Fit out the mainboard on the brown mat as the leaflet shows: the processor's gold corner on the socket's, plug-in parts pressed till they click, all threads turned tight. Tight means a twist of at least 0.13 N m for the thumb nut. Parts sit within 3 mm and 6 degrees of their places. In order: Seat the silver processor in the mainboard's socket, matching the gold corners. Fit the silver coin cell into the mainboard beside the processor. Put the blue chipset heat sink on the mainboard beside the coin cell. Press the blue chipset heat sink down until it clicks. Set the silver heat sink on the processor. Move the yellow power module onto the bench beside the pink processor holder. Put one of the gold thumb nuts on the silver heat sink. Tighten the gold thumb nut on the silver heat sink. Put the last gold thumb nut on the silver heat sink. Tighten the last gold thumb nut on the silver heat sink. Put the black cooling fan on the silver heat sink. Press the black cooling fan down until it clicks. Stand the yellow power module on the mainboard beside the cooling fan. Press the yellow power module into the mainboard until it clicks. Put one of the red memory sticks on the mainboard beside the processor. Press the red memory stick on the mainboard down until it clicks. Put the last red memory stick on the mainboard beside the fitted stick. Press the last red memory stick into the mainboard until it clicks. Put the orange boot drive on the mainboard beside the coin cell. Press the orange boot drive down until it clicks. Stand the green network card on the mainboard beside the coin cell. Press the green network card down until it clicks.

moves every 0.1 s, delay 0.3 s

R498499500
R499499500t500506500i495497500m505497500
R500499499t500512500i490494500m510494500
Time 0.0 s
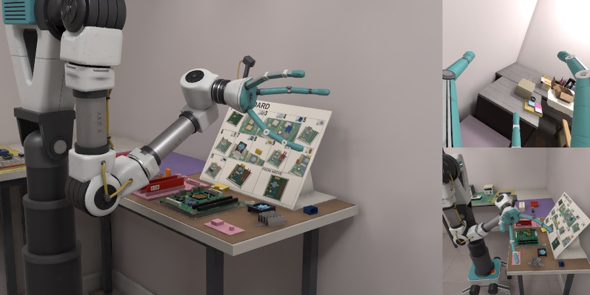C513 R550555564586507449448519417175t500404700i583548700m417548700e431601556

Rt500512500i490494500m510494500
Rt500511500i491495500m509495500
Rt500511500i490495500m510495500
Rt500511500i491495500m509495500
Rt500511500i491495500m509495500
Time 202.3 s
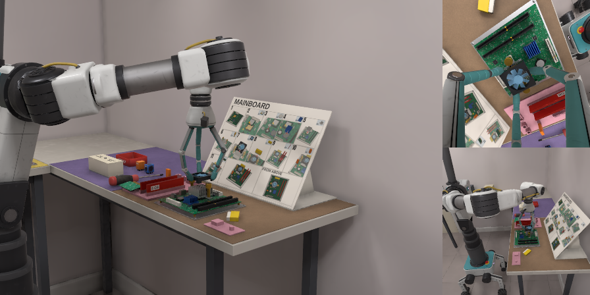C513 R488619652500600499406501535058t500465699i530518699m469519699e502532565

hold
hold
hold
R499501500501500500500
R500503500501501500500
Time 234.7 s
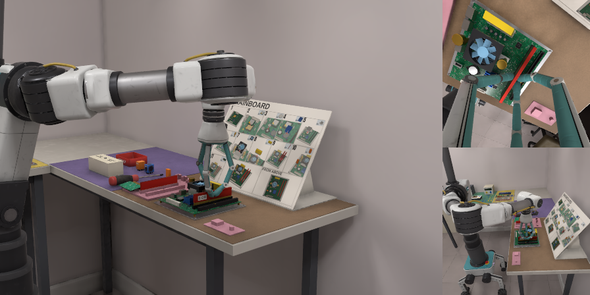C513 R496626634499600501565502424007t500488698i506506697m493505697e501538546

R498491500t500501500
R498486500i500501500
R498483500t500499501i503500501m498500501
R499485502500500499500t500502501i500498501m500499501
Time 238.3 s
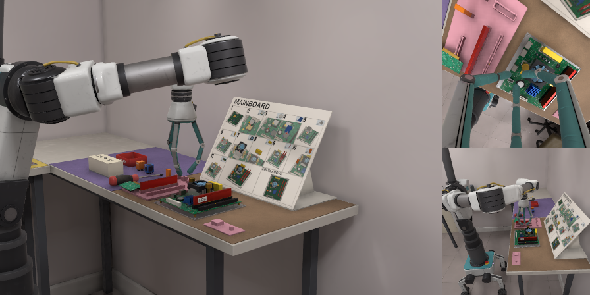C513 R472615659500600500565500424024t500482700i516509699m484509699e501530574

R472512525
R484516514
R493514506
hold
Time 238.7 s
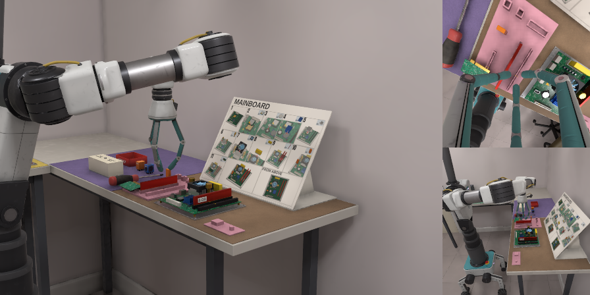C513 R458617672501600500565500424024t500482700i516509699m484509699e497529593

hold
R498501500500500500500
hold
hold
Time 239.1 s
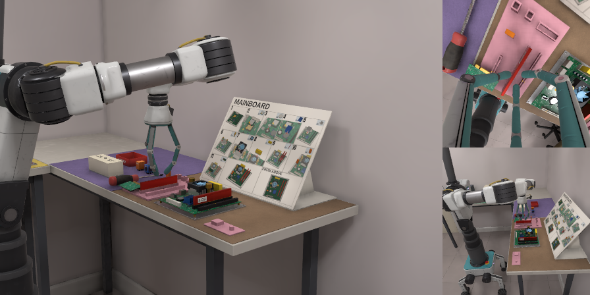C513 R455621675500600500565500424024t500482700i516509699m484509699e496532597

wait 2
R499500500
R499502500
R499504500
R499505500
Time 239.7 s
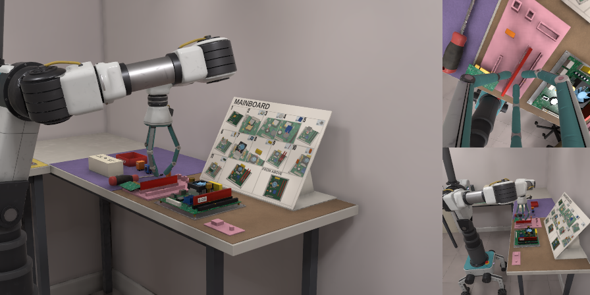C513 R455621675500600500565500424024t500482700i516509699m484509699e496532598

R499505500
R499506500
R499506500
R499506500
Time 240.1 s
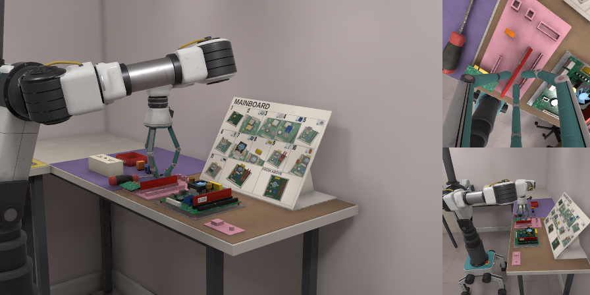C513 R455623675500600500565500424024t500482700i516509699m484509699e496532598

R499506500
R499506500
R499506500
R499506500
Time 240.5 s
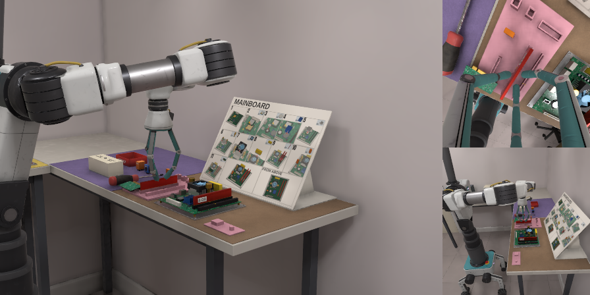C513 R455625675500600500565500424024t500482700i516509699m484509699e496534598

R498505500
hold
hold
hold
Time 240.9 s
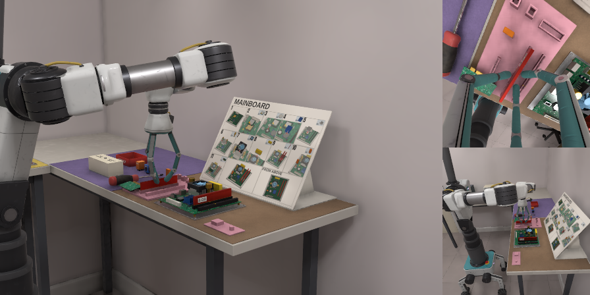C513 R455627675500600500565500424024t500482700i516509699m484509699e496535598

hold
Rt500505500i496498500m504498500
R499499500
Rt500505500i496498500m504498500
Rt500505500i496497500m504497500
Rt500505500i496497500m504497500
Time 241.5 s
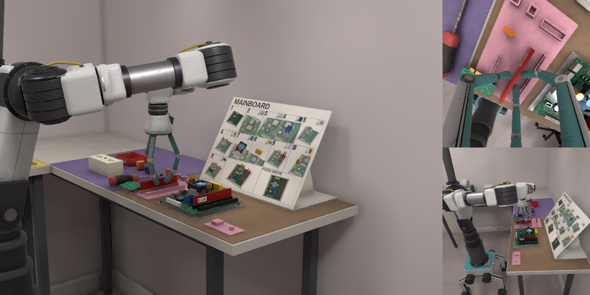C513 R455628675500600500565500424022t500483700i515509699m485509699e496535598

Rt500501500i499500500m501500500
Rt500508497i491495496m509495496
Rt500516493i481489491m519489491
Rt500522490i475484487m525484487
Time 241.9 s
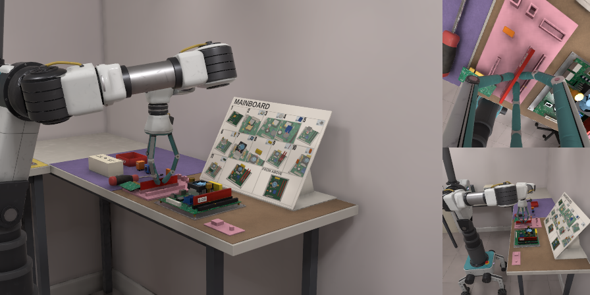C513 R455628675500600500565500424010t500489700i510506700m490506700e496535598

Ri480485489m520485489
Rt500522491i478485488m521485488
Ri479485489m521485489
hold
hold
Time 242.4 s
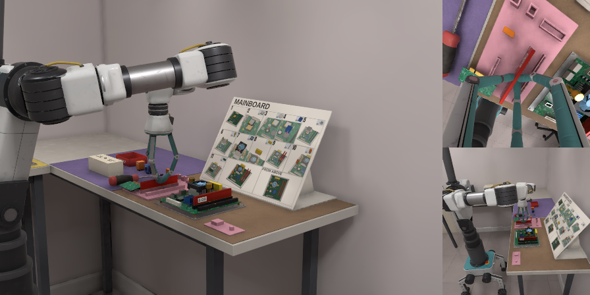C513 R455628675500600500565500424002t500491698i504505697m496505697e496535598

R499488499
R499476499e499487496
R499463499e498480495
R499456499500501500500
R501455497499507500500
R506458493499514500500
R511469488500525500500
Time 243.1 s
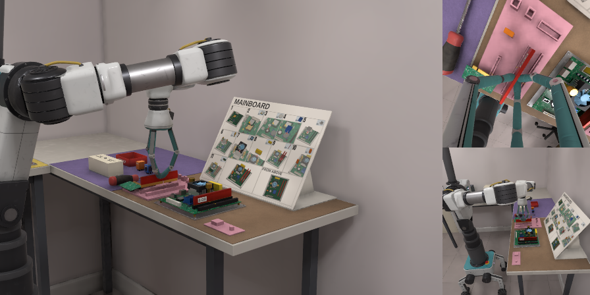C513 R456622675500600500564500424002t500491698i504505697m496505697e496532597

R515481483500533500500
R518491481500539500500
R519496479499541500500e506496472
R519498479499542500500e506495473
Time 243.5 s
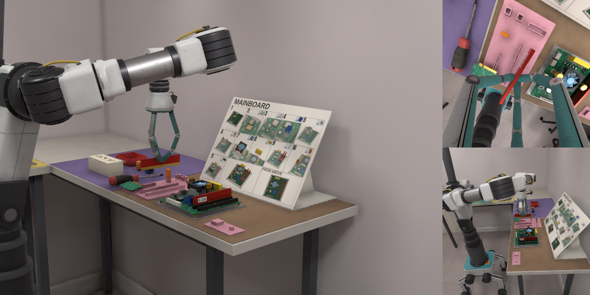C513 R457610673500600500554500416002t500491698i504505697m496505697e496526594

R519499479500543500500e505497472
R519499479500543500500e504496472
R520499479500543500500
R520498479499543500500
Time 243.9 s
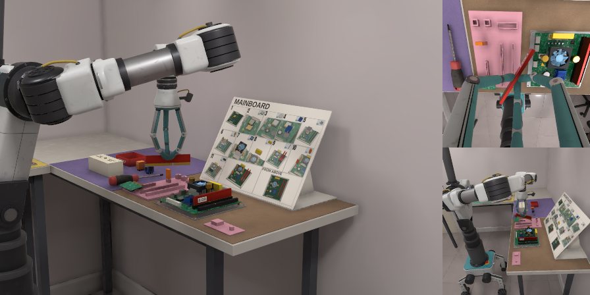C513 R463608667500600500514500401002t500491698i504505697m496505697e498524586

R520499478499543500500
R519499479499543500500
R520499479500543500500
R520499479500543499500
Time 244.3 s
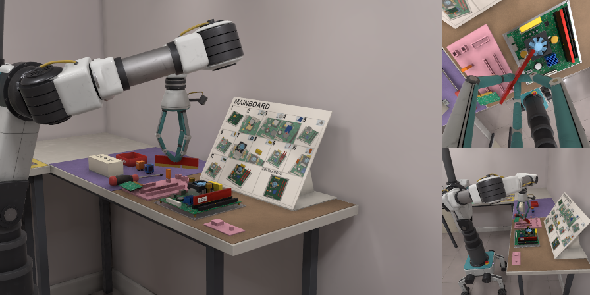C513 R470608660500600500468500405002t500491698i504505697m496505697e499522577

R520499479500543499500e500498473
R519499479499543500500
R519499479499543500500
R519498479499543500500
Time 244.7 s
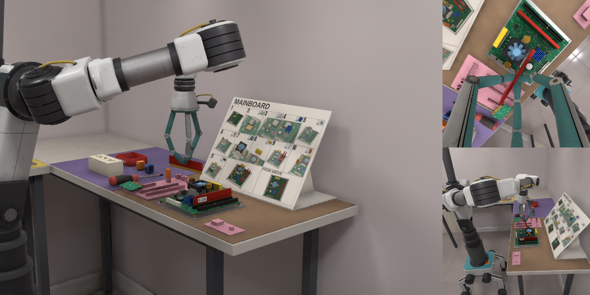C513 R477608654499600500428500430002t500491698i504505697m496505697e500523568

R520499478500543500500
R520498478500543499500
R519499478500543499500e498502473
R519499479499543499500e497499477
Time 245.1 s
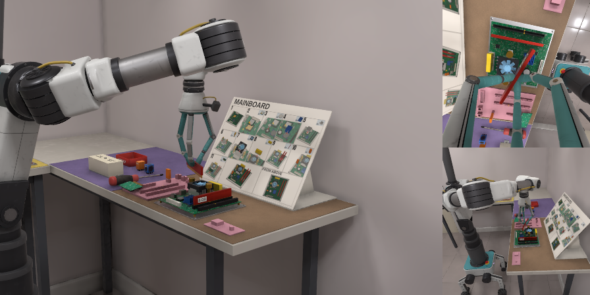C513 R484608647499600500404499470002t500491698i504505697m496505697e500522561

R519499479499543500500
R519498479500543500500
R519499479500543500500
R518505481500540500500
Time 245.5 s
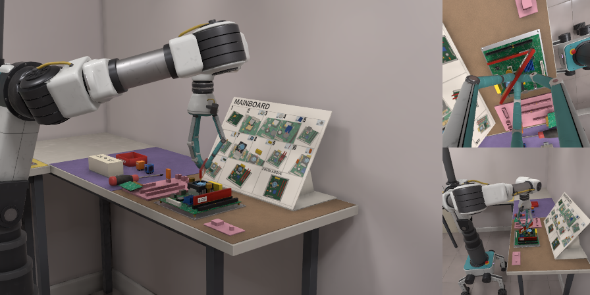C513 R490608640500600500401500517002t500491698i504505697m496505697e499522552

R516512483500535500500
R511523488500525500500
R506531492499515499500e502511496
R502533497499507499500e503509501
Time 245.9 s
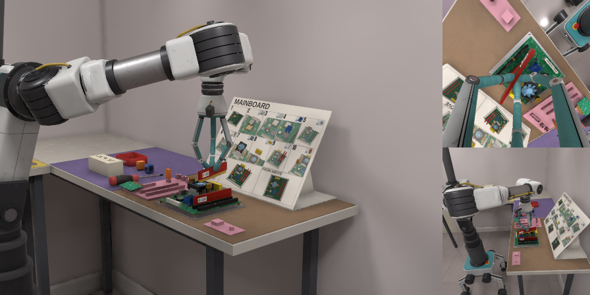C513 R497608633500600500420500559002t500491698i504505697m496505697e498524545

R499530500
R499521500
hold
R498504500501500500500
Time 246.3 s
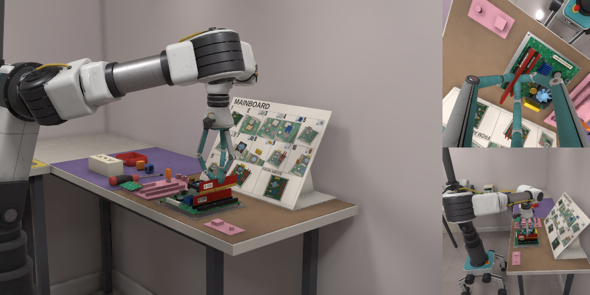C513 R500617630500600500435500576002t500491698i504505697m496505697e499527543

hold
hold
R499498500
hold
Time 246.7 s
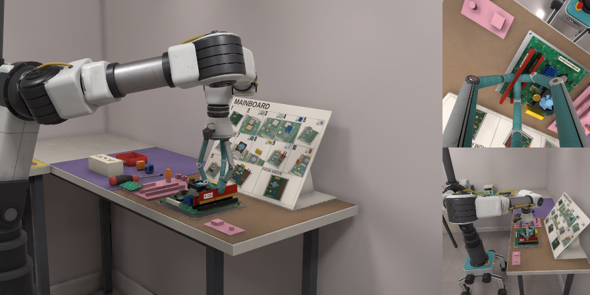C513 R500622630500600499435500576002t500491698i504505697m496505697e499528544

R498500501498501501500
R498501502496501502500
R498503502496501502500
R499504502497500502500
R499504500
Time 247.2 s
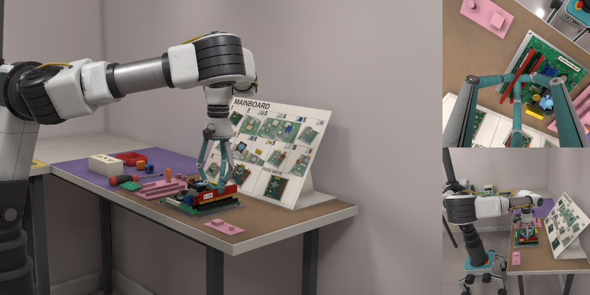C513 R500622630500600500435500576002t500491698i504505697m496505697e499528544

R499503499
R499502500
R499500501
R500499502
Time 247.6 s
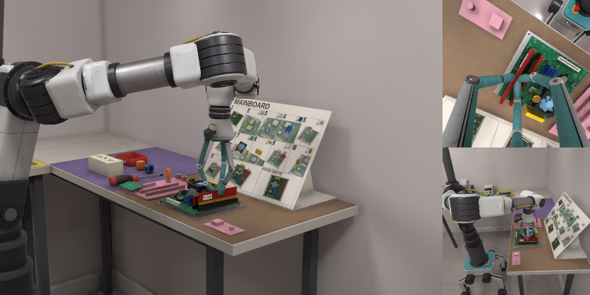C513 R500624631497600496436501577002t500491698i504505697m496505697e500528547

R500499503
R500499502
hold
R500501501501500499500
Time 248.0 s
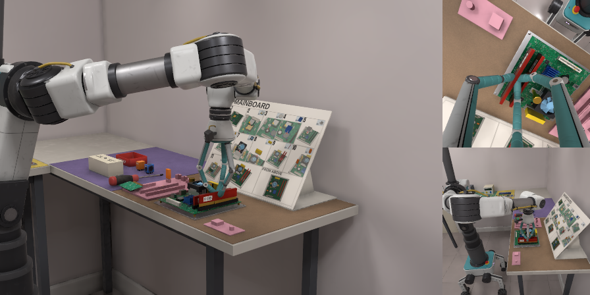C513 R500625631497600496436501576002t500491698i504505697m496505697e500529548

R499502500502500498500
R498503499503500497500
R498504499503500497500
R498505499
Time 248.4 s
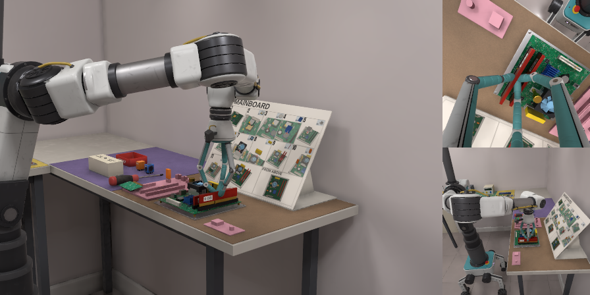C513 R500625631497600496436501576002t500491698i504505697m497505697e500529548

R498505499
R499505499500500499500t500521492
hold
hold
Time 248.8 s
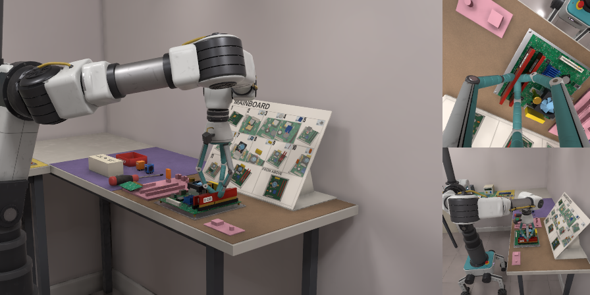C513 R500625631500600499436501576002t500491698i504505697m497505697e500529546

hold
hold
R499499500
hold
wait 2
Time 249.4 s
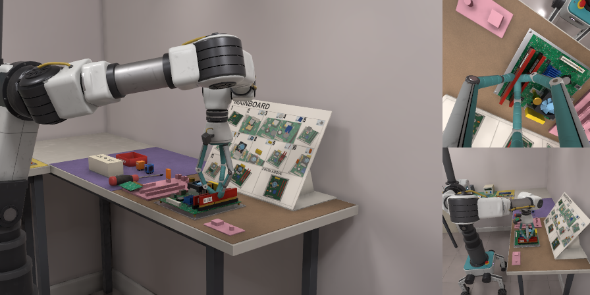C513 R500626631501600499436501576002t500491698i504505697m497505697e500529546

R499499500
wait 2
Rm520485489
Ri480485489m519485489
hold
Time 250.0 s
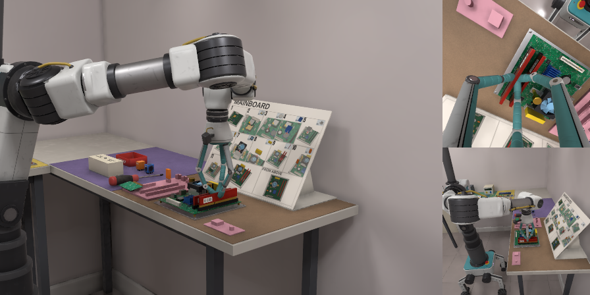C513 R500626631501600499436501576002t500491698i504505697m497505697e500529546

Ri481485489m518485489
hold
Rt500517494i486488492m514488492
Rt500506498i497495497m503495497
Rt500499500i504500500m496500500
Rt500499500i505500500m495501500
Rt500499500i505501501m495501501
Rt500498499
R498498500t500498499i502501500m498501500
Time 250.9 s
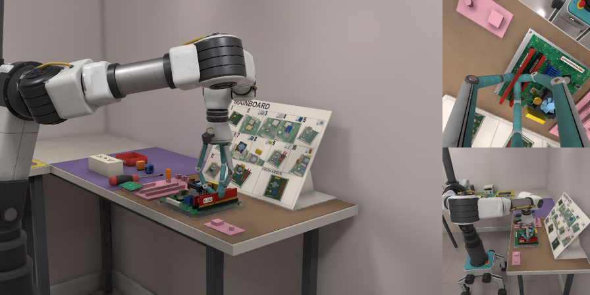C513 R500626631501600499436501576006t500489699i506506697m495506697e500529546

R498495500t500498500
R498491500t500500501i500501500m500501500
R499486500t500499501i502501501m498500501
R499483499i504500502m495500502
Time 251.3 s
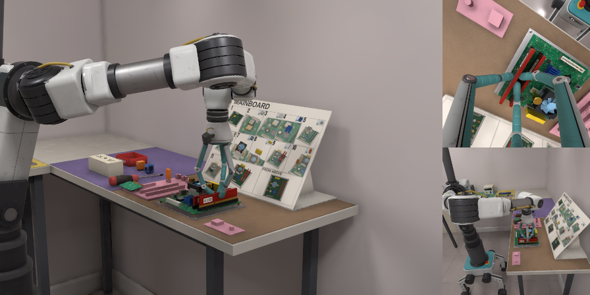C513 R500626631501600499436501576012t500487698i510507698m491507697e500529546

R499485499t500504501i501498502m499498502
R500490499501500500500t500504500i499498501
Rt500504500i496498500m503498500
Rt500505500i495498500m504498500
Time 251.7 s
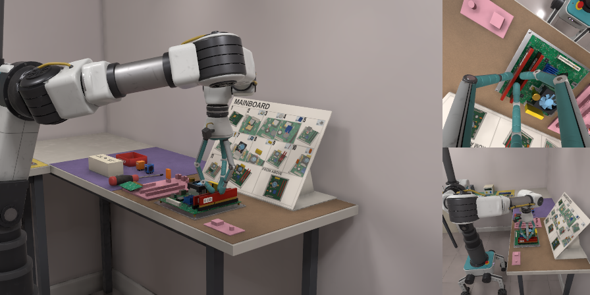C513 R500622631501600499436501577016t500486699i513508699m487507699e500528545

R499501500i496498500m504498500
R498504500t500505500i496498500m504498500
R498507500t500504500i496497500m504498500
R498508500i496497500m504498500
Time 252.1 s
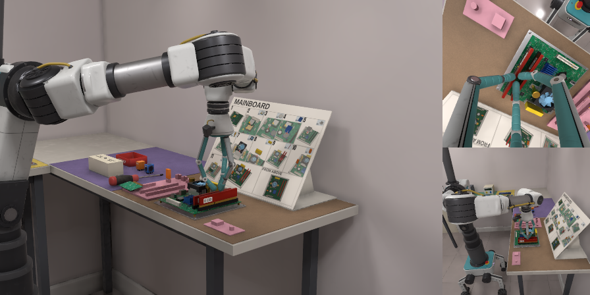C513 R500620631500600500436500576006t500493699i509505700m491505699e499528544

R499508500i495497500m505497500
R499511499t500505498i495497498m505497498
R500514499t500507497i493497497m506497497
R500516499
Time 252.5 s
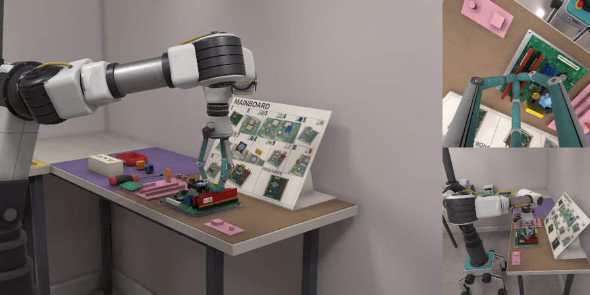C513 R500621631501600500436500577000t500495700i506503700m493503700e499528544

Rt500518492i478488490m521488490
Rt500531484i463478478m537478478
R500511498t500540478i452472468m547473468
Ri454473469
